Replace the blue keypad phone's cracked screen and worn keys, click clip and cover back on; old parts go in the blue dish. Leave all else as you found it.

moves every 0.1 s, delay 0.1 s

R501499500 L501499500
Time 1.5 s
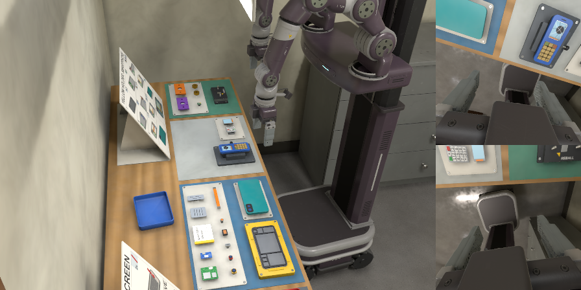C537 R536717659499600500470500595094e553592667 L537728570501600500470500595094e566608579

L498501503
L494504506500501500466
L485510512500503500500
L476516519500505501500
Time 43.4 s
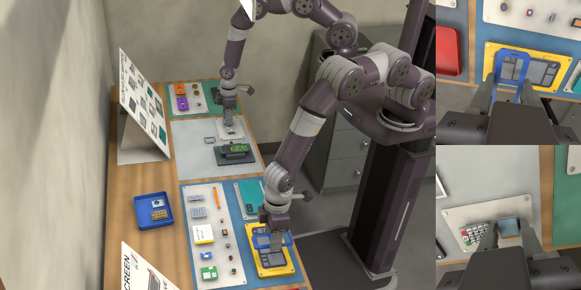C537 R507758637499600499483501599039e531635632 L537741465500600500484500599046e569625486

R501499500500500500497
hold
R501499500500500500497
hold
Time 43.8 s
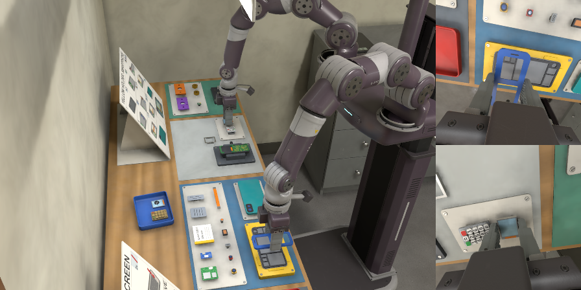C537 R507758637499600499483501599033e531635632 L537741465500600500484500599046e569625486

R501499500500500500497
hold
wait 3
R501495500
R501490500
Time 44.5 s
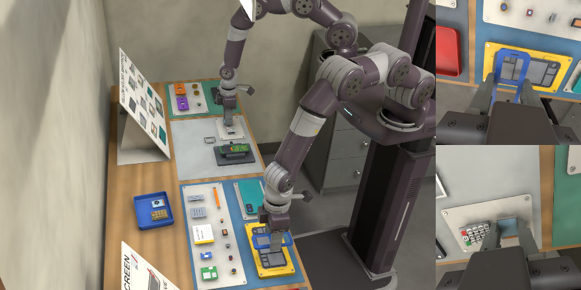C537 R507758637500600499483501599031e530635632 L537741465500600500484500599046e569625486

R500483499
R500478496
R500478482500500501500
R500482467501500501500
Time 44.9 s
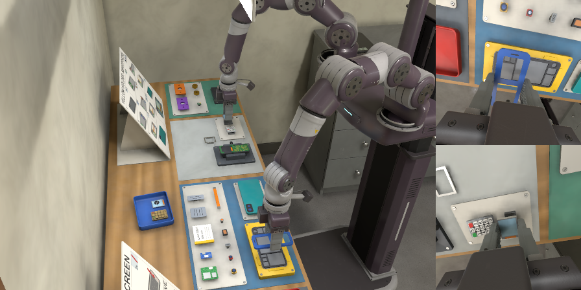C537 R507751635499600499483500599031e532630631 L537741465500600500484500599046e569625486

R500489455
R500496450501500501500
R500500449
R500500449500500501500
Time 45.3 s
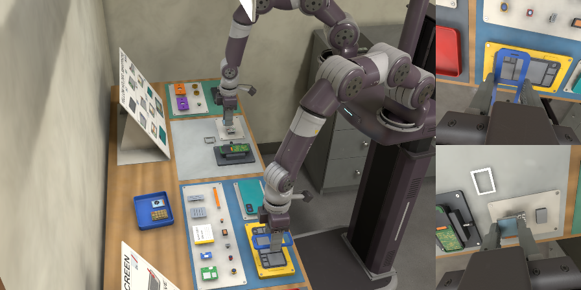C537 R506747617498600501483498599031e532625618 L537741465500600500484500599046e569625486

R500500449500500501500
R500500449
R500501453500500501500
R500502460
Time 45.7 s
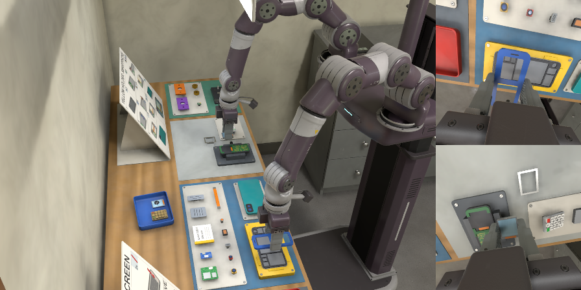C537 R506747595496600502484497599031e534625602 L537741465500600500484500599046e569625486

R500504473
R501506486
R501505495
hold
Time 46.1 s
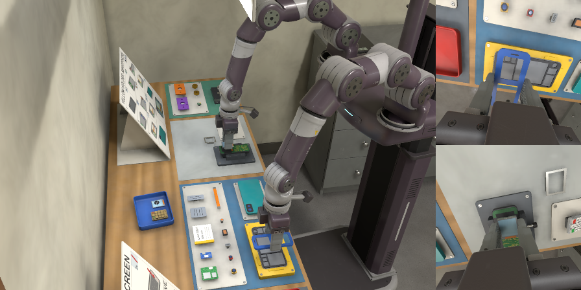C537 R506749585496600502484497599031e535628594 L537741465500600500484500599046e569625486

hold
hold
hold
R499504500
R499508500500499501500
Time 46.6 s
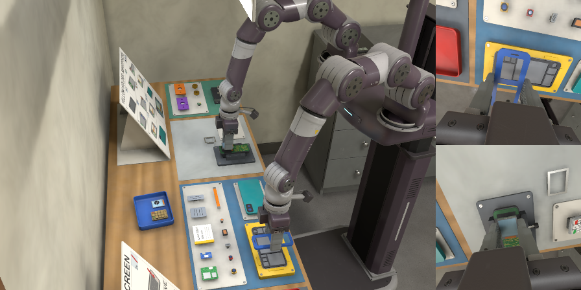C537 R506750585496600502484498599031e535629593 L537741465500600500484500599046e569625486

R499508501
R500504501
R501501500
R503500500499500500500
